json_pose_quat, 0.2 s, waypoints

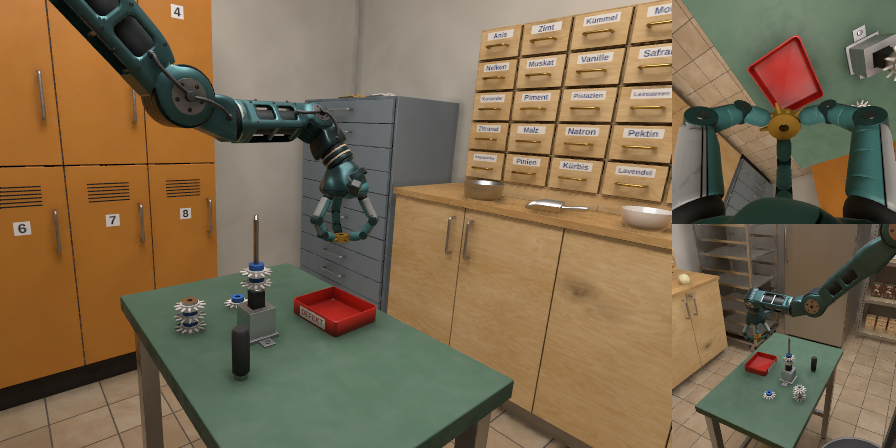R 598 -92 169, -1 -1 -100, -47 88 0, 37, tips 0 -26 136, 24 14 136, -24 14 137. Base. Camera 25 -658 391, 68 69 -23, 72 -69 4
{"arm": {"position": [0.598, -0.092, 0.169], "rotation": [0.005, 0.242, -0.970, 0.003], "gripper": 0.037, "thumb": [0.000, -0.026, 0.136], "index": [0.024, 0.014, 0.136], "middle": [-0.024, 0.014, 0.137]}, "base": [0.000, 0.000, 0.000]}

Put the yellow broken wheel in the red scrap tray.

{"arm": {"position": [0.597, -0.091, 0.170], "rotation": [0.004, 0.242, -0.970, 0.003], "gripper": 0.023, "thumb": [0.000, -0.023, 0.134], "index": [0.016, 0.009, 0.132], "middle": [-0.016, 0.009, 0.133]}, "base": [0.000, 0.000, 0.001]}
